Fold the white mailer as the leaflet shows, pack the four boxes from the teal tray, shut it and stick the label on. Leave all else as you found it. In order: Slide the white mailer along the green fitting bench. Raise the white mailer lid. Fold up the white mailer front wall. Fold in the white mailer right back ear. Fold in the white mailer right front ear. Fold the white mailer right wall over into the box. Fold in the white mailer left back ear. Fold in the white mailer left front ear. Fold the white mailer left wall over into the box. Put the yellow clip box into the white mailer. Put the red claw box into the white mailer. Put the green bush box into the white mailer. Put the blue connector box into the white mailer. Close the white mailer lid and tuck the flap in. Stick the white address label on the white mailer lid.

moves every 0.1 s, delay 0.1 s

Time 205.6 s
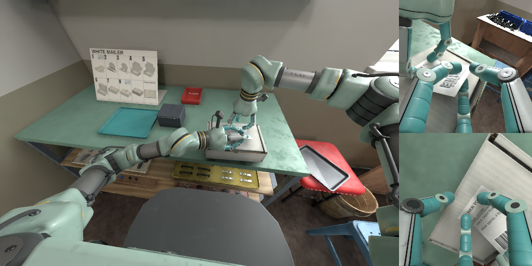C546 R544599362501599512492512401039t500473646i523515646m477515646e597537310 L540591335593520530535430438016t500515646i513493647m487487647e420603311 E507546

L470488482m502510498e471494491
Ri502499501m498499501 L458484480m501510497e459489488
Ri502500501 L455485481m500501500e456486487
Ri503500501 L467489487m499497501e467489490
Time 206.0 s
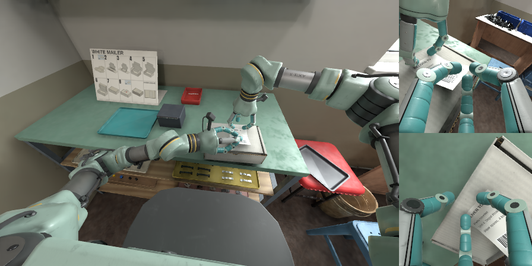C546 R544599362501599512492512401038t500473646i523514646m477514646e597537310 L529587329593520530535430438012t500515646i513493647m488497645e409601307 E507546

L482494492500500500500m499496502e481493494
Lm499497501e493497498
Rm497500501
Lm500499500
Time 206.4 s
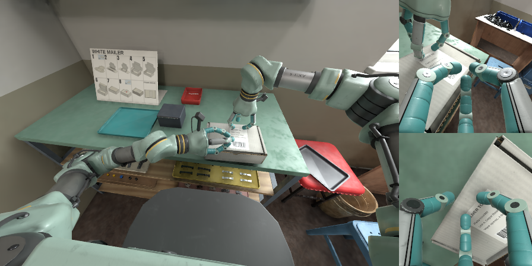C546 R544599362501599512492512401038t500473646i523514646m477514646e597537310 L525586328593520530535430438014t500515646i513493647m487493647e405599306 E507546

Ri503500501
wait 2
Ri504500501m496500501 L501499500
Ri504500502
hold
Rm496501502
hold
Ri505500502m496501502
hold
R501500497500501500500 L494498500t500506500i505497500m495497500
R500494493498503501500 L481495502
R499491486496507501500i506500501m495501501 L468493503t500508500i507496500m493496500
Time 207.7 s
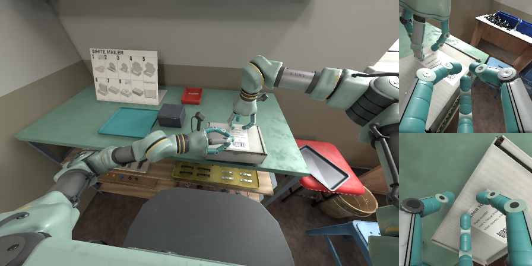C546 R544599362501599511491512401038t500473646i524513647m476513647e597537310 L524586328593520530535430438018t500518646i515492647m485492646e403598305 E507546

R498492478493511501500i504501501 L461491503t500507500i507496500m493496500
R497495471491514501500i499501499m501500499 L458491502t500507500i506496500m494496500
R497499468490515501500i496500499m503500499 L458491502t500509500i509495500m491495500e456468479
R497503473491513501500 L459491503t500506500i506496500m494497500e457464478
